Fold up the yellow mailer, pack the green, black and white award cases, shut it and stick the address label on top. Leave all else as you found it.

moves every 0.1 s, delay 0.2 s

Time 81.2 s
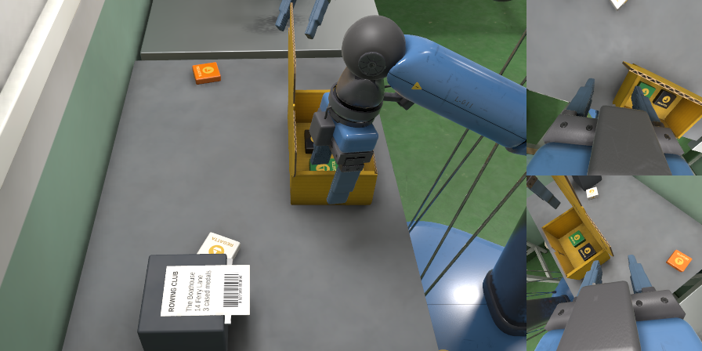C547 R514634474464566434412500547050e608610484 L524646388485599500471496596069e609610376

L451507475503467493500
L443512492501468494500
L442519504496470497500
L447524511490472501500
L457524512488479505500
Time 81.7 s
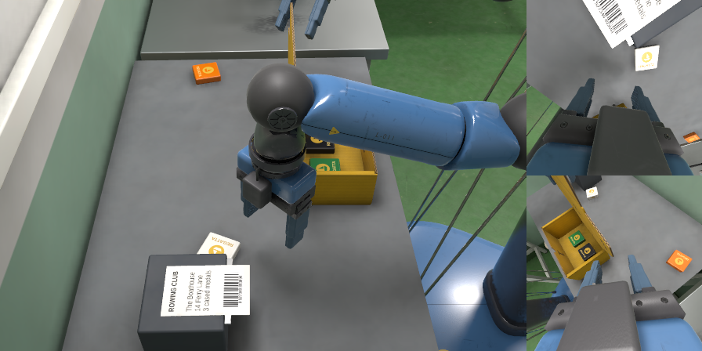C547 R514634474464566434412500547050e608610484 L500650372497600501422497563069e583607376

L469521510490487506500
L483512506494494505500
L494504503
hold
hold
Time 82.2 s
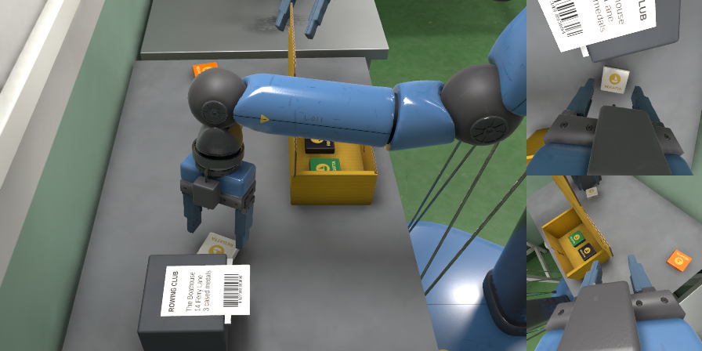C547 R514634474464566434412500547050e608610484 L483660377494598484408500539069e566601380

hold
L500500500
L500508498
L498523495
L498527494500500500479
L499518496
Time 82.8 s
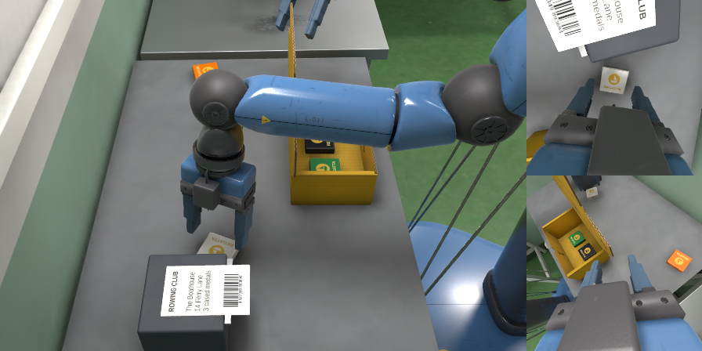C547 R514634474464566434412500547050e608610484 L483662377493598484408500539069e567601380

L499508498
hold
L501500500
hold
hold
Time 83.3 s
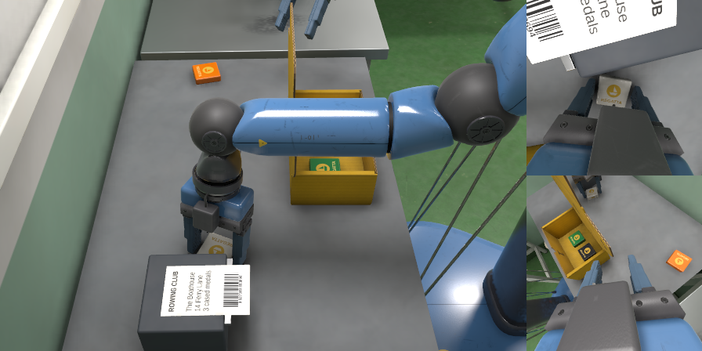C547 R514634474464566434412500547050e608610484 L482671375493598484408500539060e565600379

hold
L500494500
L500482500
L511472500504501498500
L531468499511503495500
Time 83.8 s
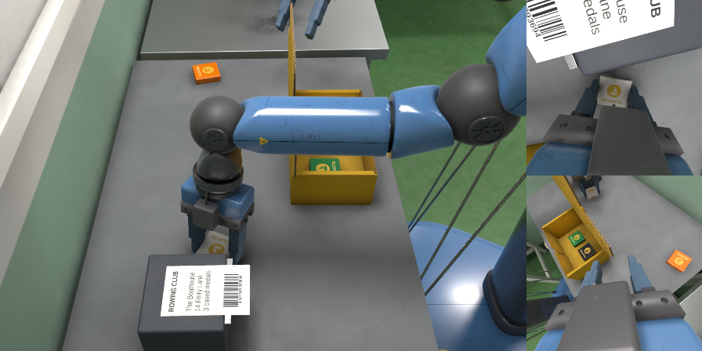C547 R514634474464566434412500547050e608610484 L482669375493598484408500539053e565600379

L544468498514506495500
L550469497513510496500
L552473499508515498500
L553479504503520501500
L550485515499526503500
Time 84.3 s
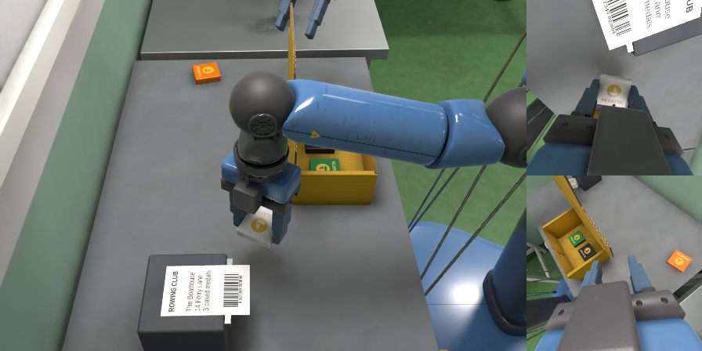C547 R514634474464566434412500547050e608610484 L502651374498600503413496550053e579606376

L543490530497531504500
L532493543496534505500
L520496552496534505500
L510498556496532505500
L505498558496530505500
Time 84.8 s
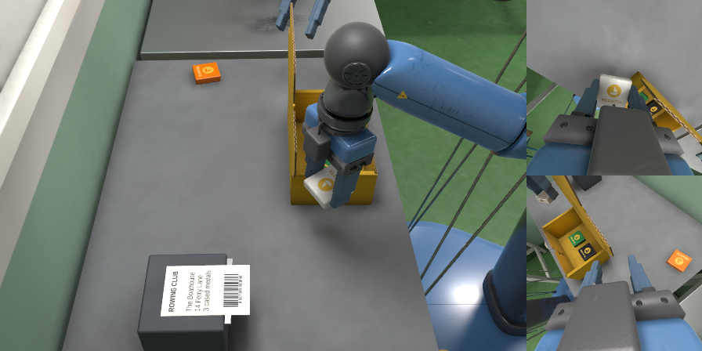C547 R514634474464566434412500547050e608610484 L525645389492600502453495588053e603610377

L503498554496526505500
L501499545497520505500
L501500530499513503500
L501499513500506501500
hold
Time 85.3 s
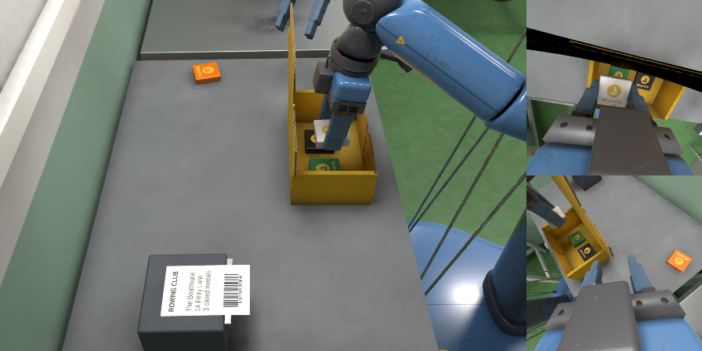C547 R514634474464566434412500547050e608610484 L527644416483599499499500600053e603610379

L499500500
hold
L500510500
L500528500
L500541500
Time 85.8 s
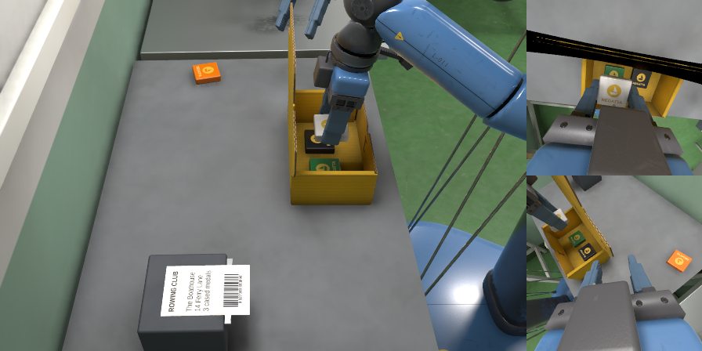C547 R514634474464566434412500547050e608610484 L526645418483599500501500600053e602610380

L500544500
L501536499
L501522500
L500509500500500501510
L500502500500500500508
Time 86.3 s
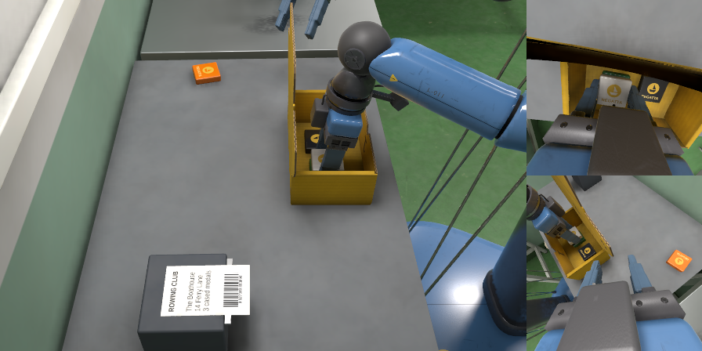C547 R514634474464566434412500547050e608610484 L527665418483599500501500600053e605610378

hold
hold
hold
L500500500
L500490500
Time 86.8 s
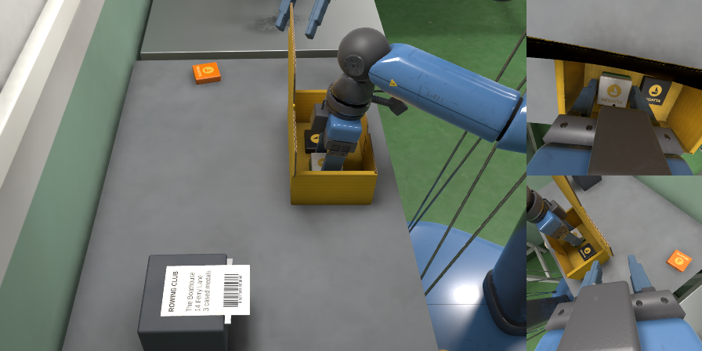C547 R514634474464566434412500547050e608610484 L527666418483599500501500600061e606610378

L500471500
L500456500
L500448500
L498457490504503502489
L495477471513511506500
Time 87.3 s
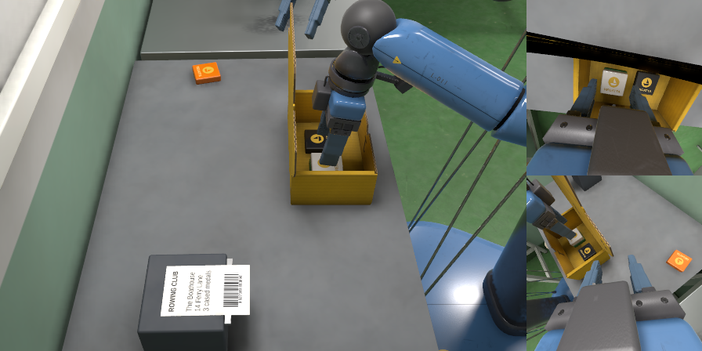C547 R514634474464566434412500547050e608610484 L527652418483599500501500600061e605610378

L494490457518517510500
L494491456517520513500
L492490460514522515500
L488490466511525517500
L485491471508528519500
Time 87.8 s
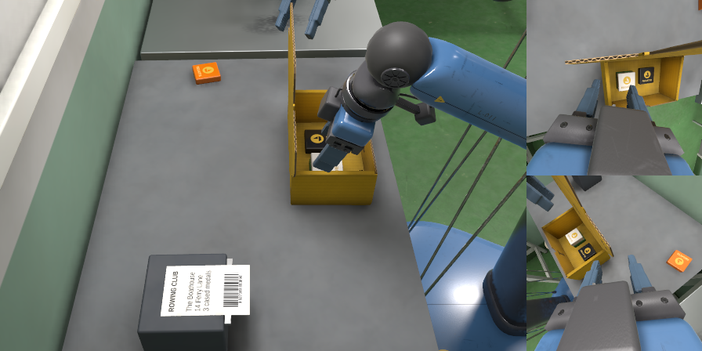C547 R514634474464566434412500547050e608610484 L524640400472590532530477592050e616610376

L483491474505531522500
L483491477504531524500
L486491482503527522500
L490493487502521518500
L495496493501511510500
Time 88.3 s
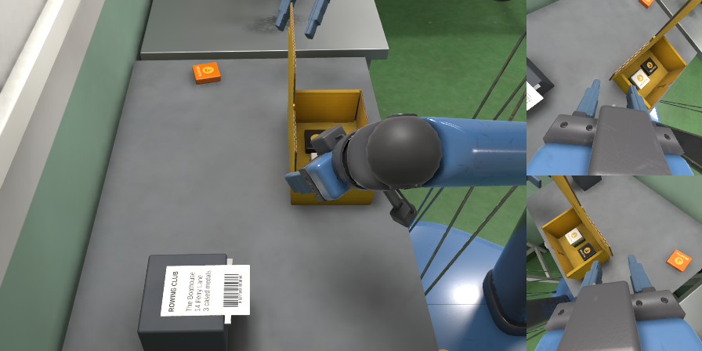C547 R514634474464566434412500547050e608610484 L515635385465571561581490558050e610610378

hold
hold
hold
hold
R500500497500498500500 L499500502500501500500
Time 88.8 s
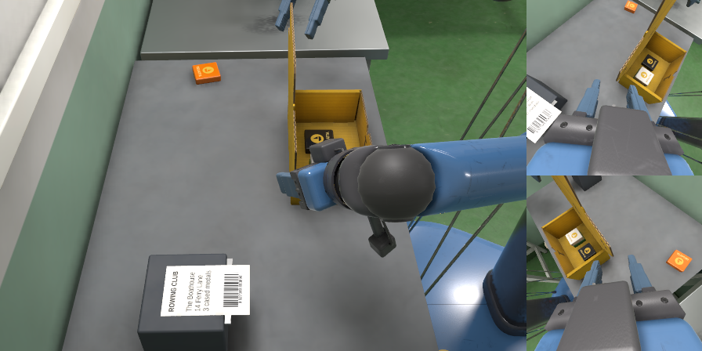C547 R514634474464566434412500547050e608610484 L514634383466566567589500546050e605610376

R498503485500492500500 L498503515500507500500
R495505474500487500500 L497505527500513500500
R495505475500487500500 L496505527500513500500
R497504481500490500460 L497504520500510500460
R500501490500494500460 L500502510500506500460
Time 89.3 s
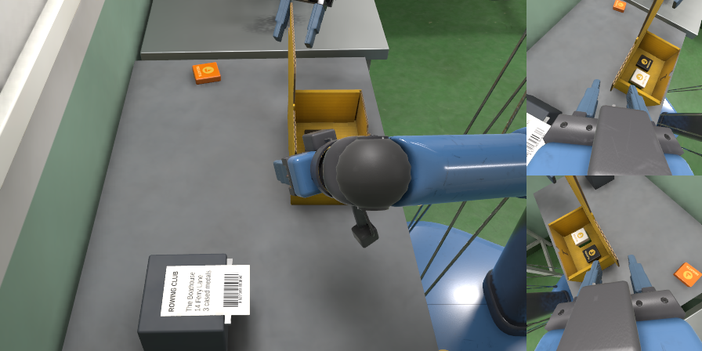C547 R513635466474566429406500535050e605610485 L513635391475566571594500534050e602610375

R503500497500498500460 L504500502500502500460
R506499499 L506499500500500500460
R507499500500501500460 L507499500500500500472
hold
R501500500500503500500 L501500500500497500500
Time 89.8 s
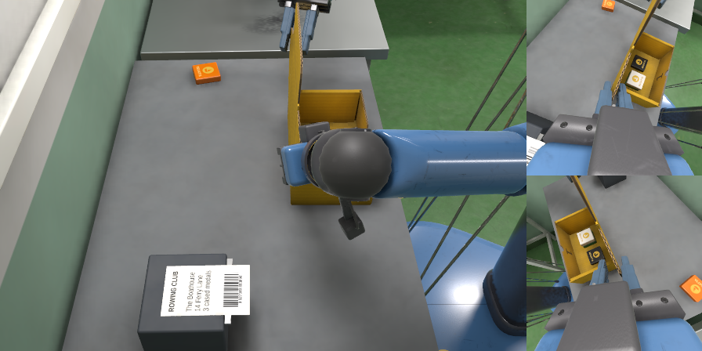C547 R514636462479566428404500528020e602610486 L514636394480566572596500527008e600610375

R503500498500516500500 L502500503500483500500
R505501496500532500500 L506500507500468500500
R507501494500539500500 L508501511500461501500
R506501493501539501500 L507501513499461501500
R503501493500535502500 L503501514500465501500
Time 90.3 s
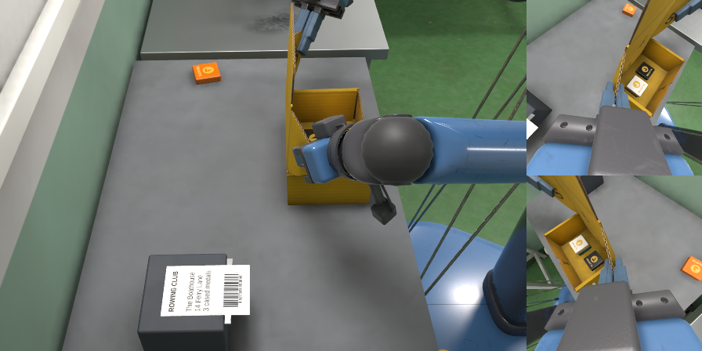C547 R516636461457566438418501557006e615610483 L515636396458566562583500556006e613610379

R499502494500530503500 L500502513501471503500
R497503494499525504500 L498503511501476504500
R498503494499521504500 L499503510502480504500
R499503494499518504500 L500503510502483504500
R499503495499516505500 L500503510501484505500
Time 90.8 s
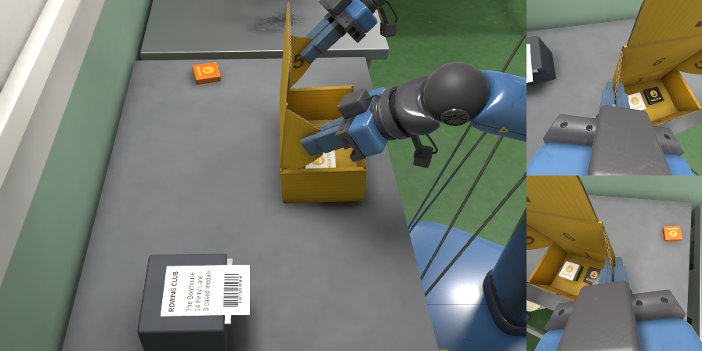C547 R517636458427562472463498593006e638604491 L517636402427563528537502593006e638605373

R499504496499516506500 L500504509502485506500
R499505496499515507500 L499505509502486507500
R500506496498514509500 L500506508503486510500
R502508496497514512500 L502508507503487513500
R505511497498511517500 L506511505503491516500
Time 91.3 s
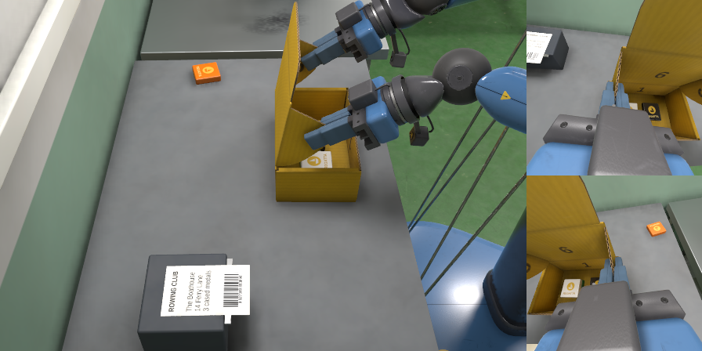C547 R518638455415552495493498600006e634604503 L518638406415552505507502600006e635604360

R507513498499507520500 L508513504503494520500
R507515498499503522500 L508515502502497523500
R506516499499501524500 L507516502501499524500
R505512498500499518500 L506512502501501518500
R502505498500499508500
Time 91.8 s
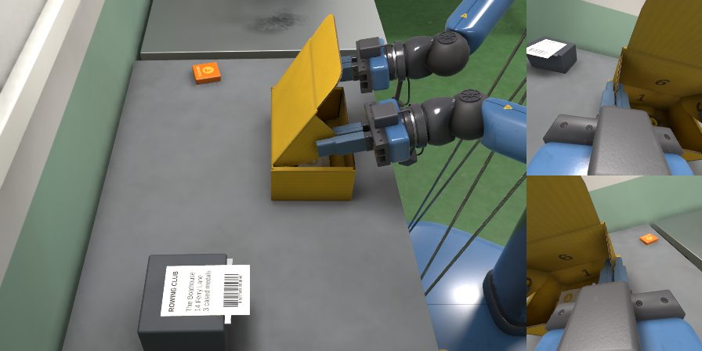C547 R522644454402517507507503600006e626605509 L522644407402517494494497600006e628605353

L500501502500501501500
hold
L500500501
R500500499500500500514 L499500500499501500500
R501500499 L497500497498502500500
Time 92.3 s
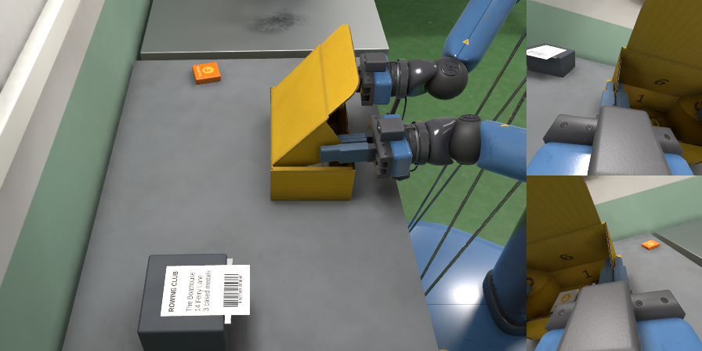C547 R523646454400505506506504600006e623606508 L522646407400505495495496600006e624606354

L497500495498503500500
R500500500 L498500496
R504499501501498497500
R517497505501495491500
R524488511495496486540
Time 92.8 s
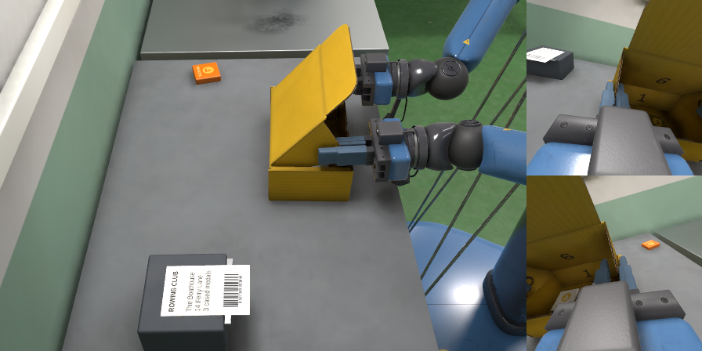C547 R523646454400506505506504600020e623606508 L522646406400505499499498600006e627605354

R519470521482503485500
R509456525470512485500
R501450523464518487500
R494449512462520490500
R487451494461519493500
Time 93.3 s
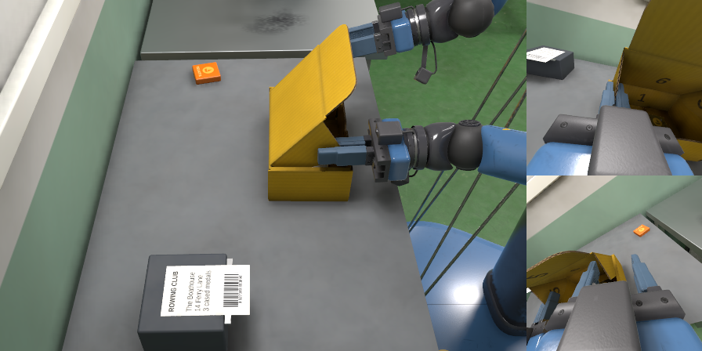C547 R531631463406533505517534593060e634598522 L522646406400505498498498600006e627605354

R482456476462517494500
R480463462465515494500
R482473452468514493500
R488487444472513491500
R494499443477512489500
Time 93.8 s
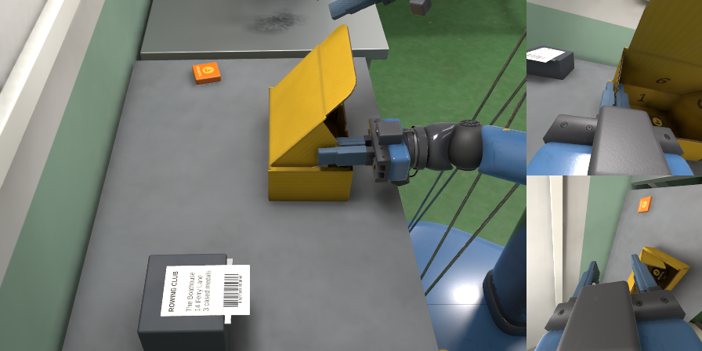C547 R523607453414551505549578539060e627605507 L522646406400505498498498600006e627605354

R500508448482511489500
R506514460488508490500
R515518480495504490500
R519521496499501490500
R515523501499499491500
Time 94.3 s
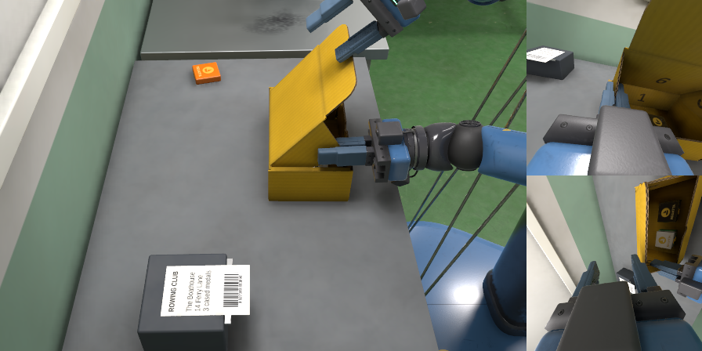C547 R523610426427568501568573500060e605610484 L522646406400505499499498600006e627605354

R507525502500499491500
R498525501501500492500
R493523501501500493500
R493521501500500495500
R495517501500500497500 L500499500500500500528
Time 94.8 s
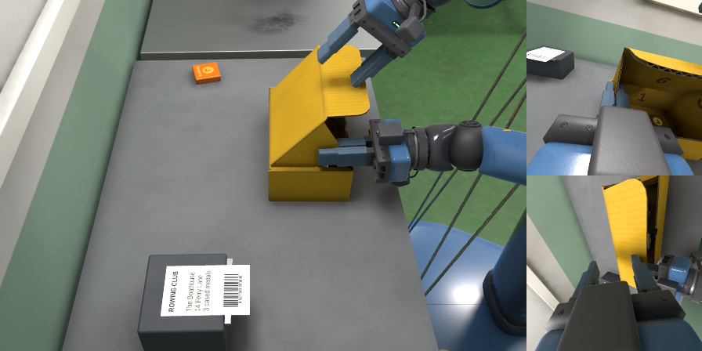C547 R528622426439579501579561499060e606610484 L522646406400505499498498600006e627605354

R497510502
R499505502 L501500500
hold
L505499500500503500500
L516496498500510500500
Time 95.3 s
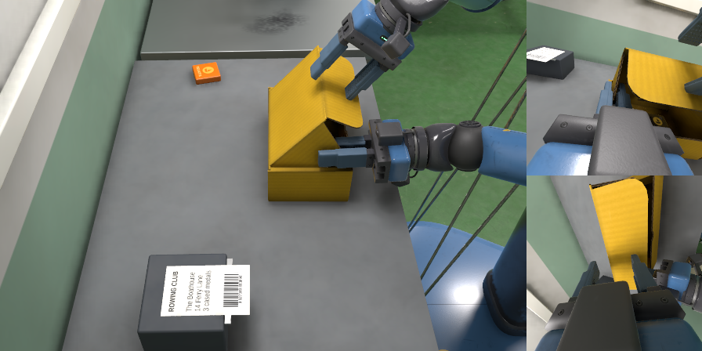C547 R527628426443582500582557499060e606610484 L522646406400505499499498600018e627605354

L527495494500514500500
L532495488500513500500
L524498484499508496500
L506506480496500488500
R498501501 L492510481495496483500
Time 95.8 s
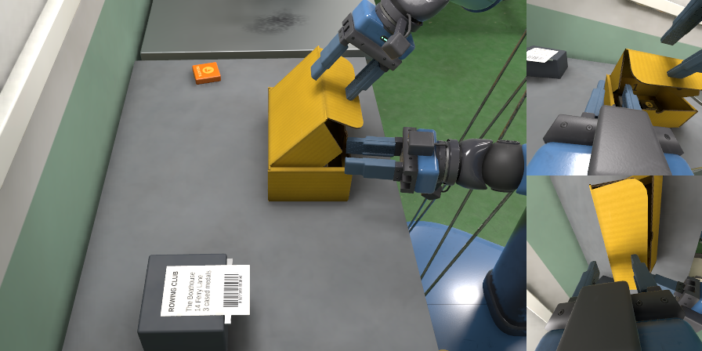C547 R527628426443582501582557499060e606610484 L534644402402507517517498599034e638599346

L485509493497498489500
L484508503
L489510505
L495509504
L499506502
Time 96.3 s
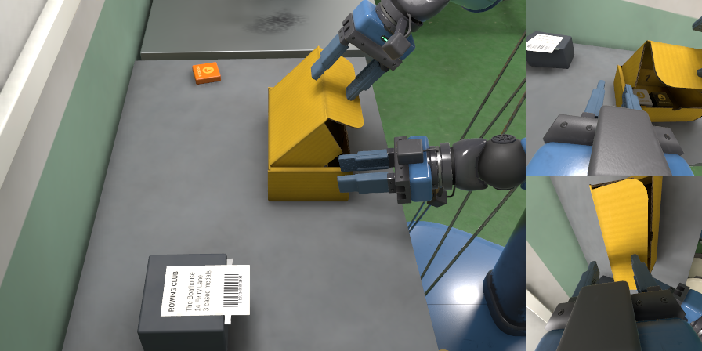C547 R527628426443582500582557499060e606610484 L529649397404524514514500599034e648597354

hold
L499504500
hold
R498502501
R496507500
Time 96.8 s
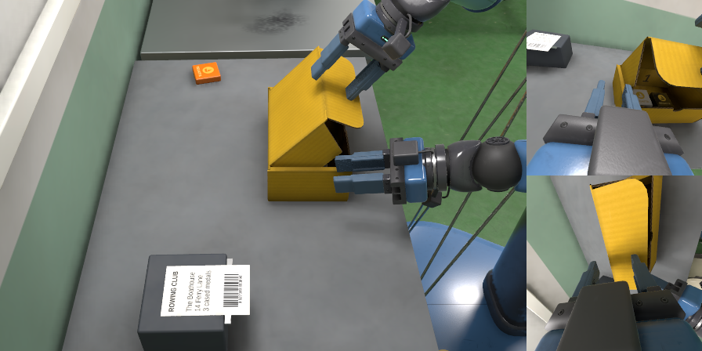C547 R527628426443582501582557499060e606610484 L528650398404523514514500599034e645599354

R494511500500500500496
R494511500500500499500
R494511500500500499490
R494513500
R495515500500499502487
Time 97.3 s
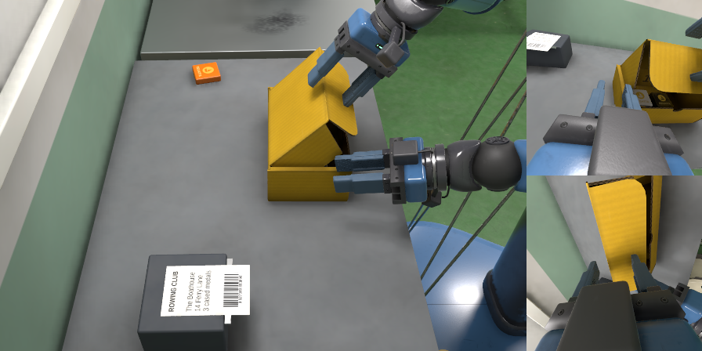C547 R526632426444583501583556499060e606610484 L528650398404523514514500599034e645599354

R499515500500499505500
R503515500501500506500
R501509500500500505500
R499504501
hold
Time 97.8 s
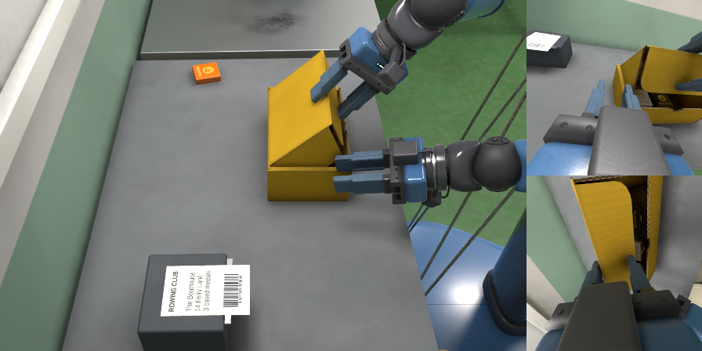C547 R526639426439579501579561499048e608610487 L528650398404523514514499599034e645599354

hold
R500508501501500503500
R502514501501500505500
R503515501500500505500
R502514501500500503500
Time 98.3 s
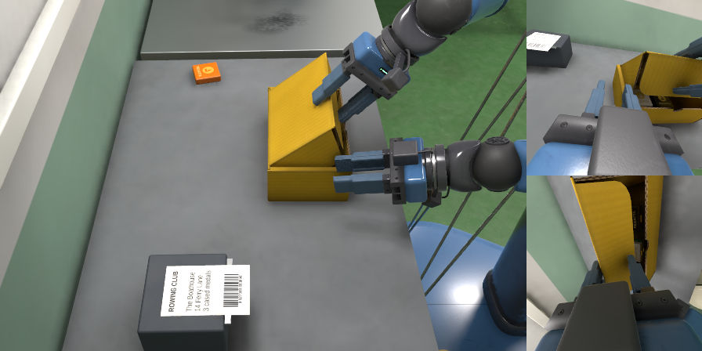C547 R527641426436577501577564499048e609610489 L528650398404523514514499599034e645599354

R501513501
R501511501500500499518
R503508500500500491500
R506505500500500482500
R509504500500500479500
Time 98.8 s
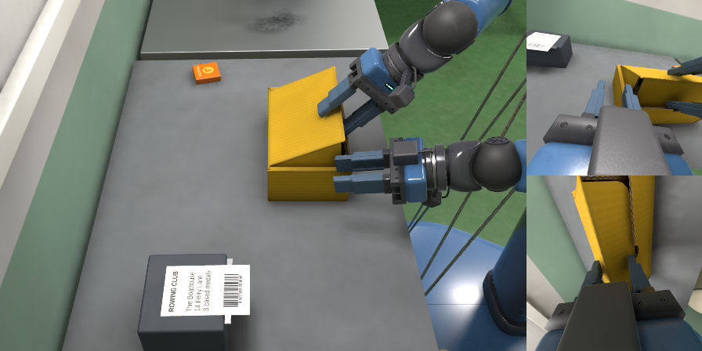C547 R529647426435576501576565499048e611610492 L528650398404523514514499599034e645599354

R511506500500500482500 L500503499
R509511500500500489500 L499498497
R506515501 L496493492501498498496
R504515501 L490495481510490495500
R503513501 L485501471519482491500
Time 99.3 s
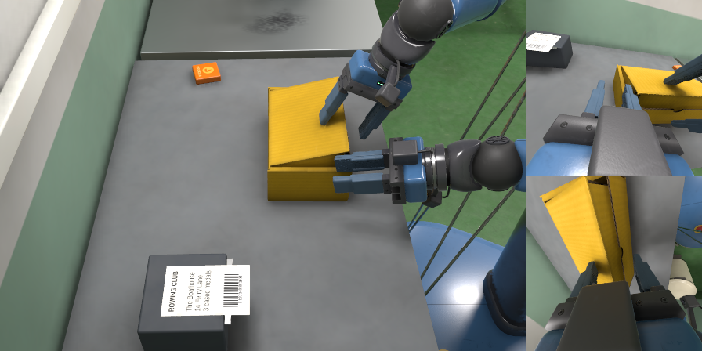C547 R533651426459591501591541499066e607610486 L528649397404524514514499599034e646598355

R502512500 L483503467525478490500
R501510500 L483504466527477491500
R500507500 L483505465528477492500
L483505464530477492500
R499495502 L483505465530477493500
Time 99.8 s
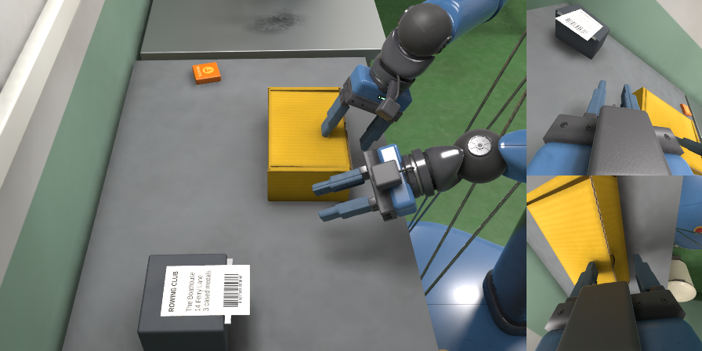C547 R535657426459591501591541499066e608610488 L519649381408538492476460589030e647600366

R496481505 L483504467530479494500
R493472509499499500460 L483504467530481494500
R488478519498495500460 L483504468529484495500
R483488528497492499460 L483503469529487497500
R481491533495491499460 L484502472527491498500
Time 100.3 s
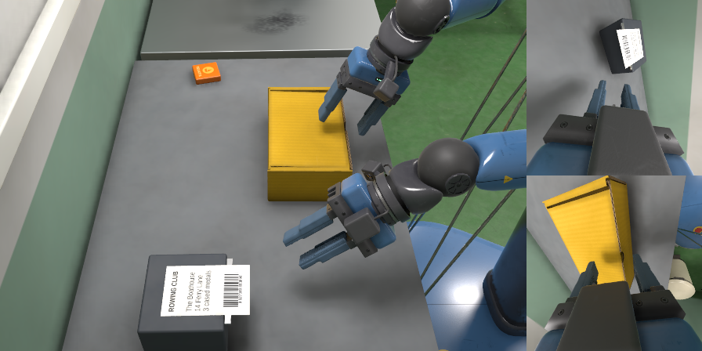C547 R532649429459591499591541500066e609610488 L510652361418556484443427538030e637605380

R479490536495491500460 L485500475523495499500
R478491538495490500467 L490499484515497499500
R478491537495490500500 L496499494506499500500
R485493526497493500500
R495496511 L501500500500500500500
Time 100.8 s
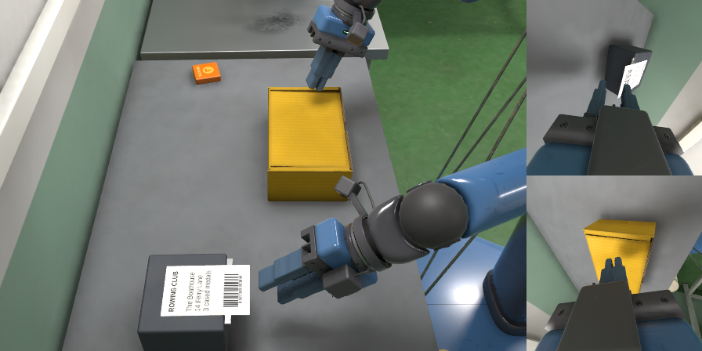C547 R521644449462591483591540513000e615610489 L502652349421562499438421500030e621609383

R500499502
L500500500
R500501499500500500500 L499500500
L489500500
L475500500500500500470
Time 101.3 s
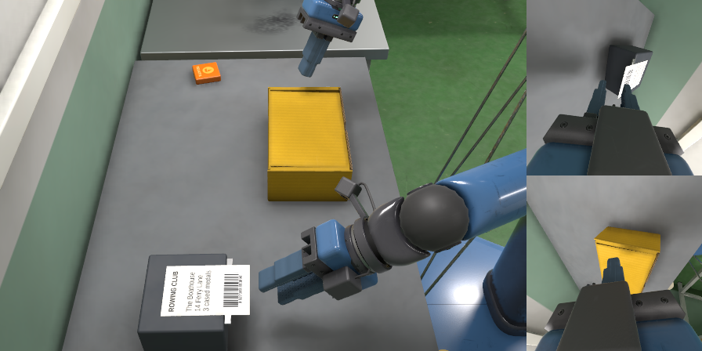C547 R518642454463591480590540516000e614610487 L503653349421562499438421500030e621609383

L473500500
L479499500
L489495500
L497490500
L499489500
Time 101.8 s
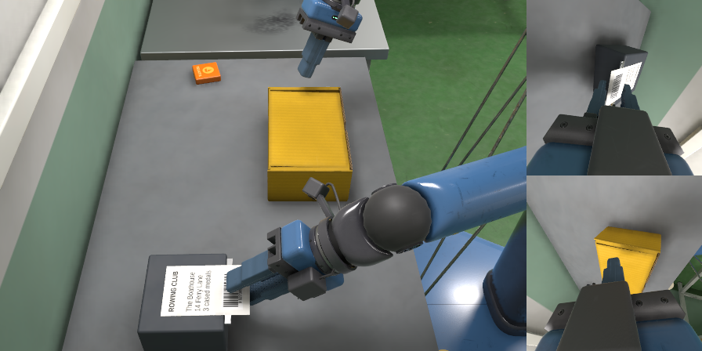C547 R518642454463591480590540516000e614610487 L491652348421562499438421500028e612610379

hold
R499500500
hold
L501494500
L501483500
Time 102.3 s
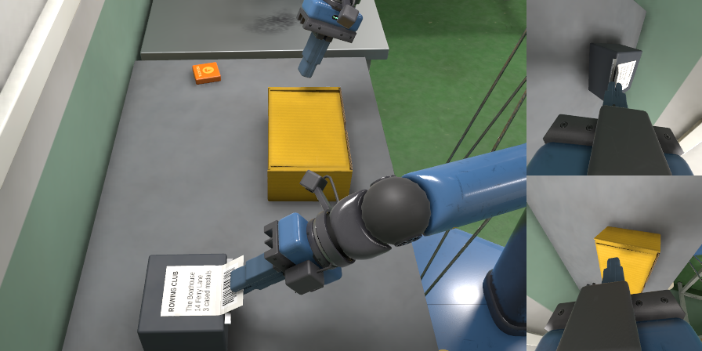C547 R518642454463591480590540516000e614610487 L491649348421561499439421499000e612610379

L501467501
L503454501
L505461517500508501500
L507478539502519502500
L509491552502526501500
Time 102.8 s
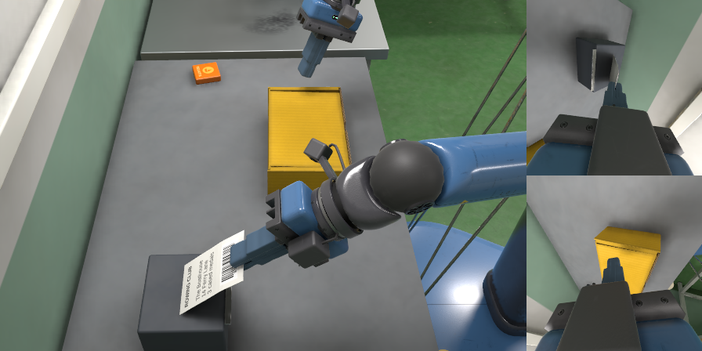C547 R518642454463591480590540516000e614610487 L492633349421561500439421500000e612610379

L511497555502529500500
L514501556503531500500
L516504554503532501500
L518505554503532502500
L519505554503533503500
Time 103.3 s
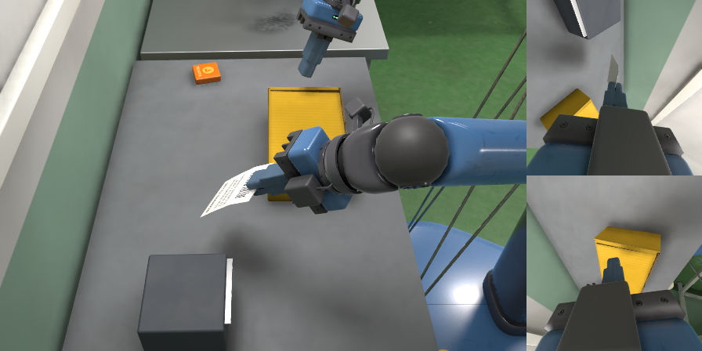C547 R518642454463591480590540516000e614610487 L498630378431560541447420527000e613610379

L521505553505534504500
L522506552506534504500
L523505551507534505500
L525504551509534506500
L523504544510530506500
